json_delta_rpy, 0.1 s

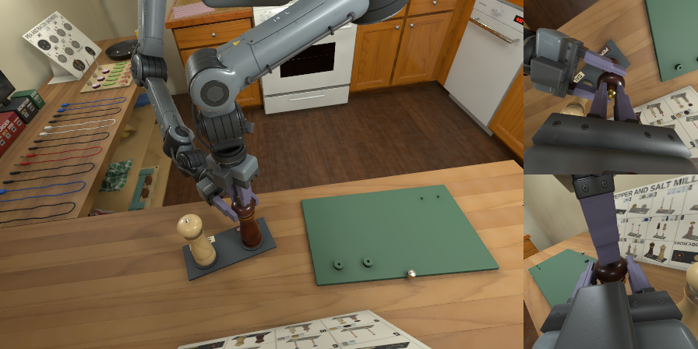R 532 110 156, 48 87 -9, 87 -49 0, 55. L 532 109 194, 0 0 -100, 26 97 0, 17. Base. Camera 898 328 686, -64 -28 -71, -29 95 -11

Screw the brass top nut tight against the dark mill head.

{"right": {"grip": 0.48}, "left": {"rotation": {"roll": 0.0, "pitch": 0.0, "yaw": -12.0}, "grip": 0.00}}
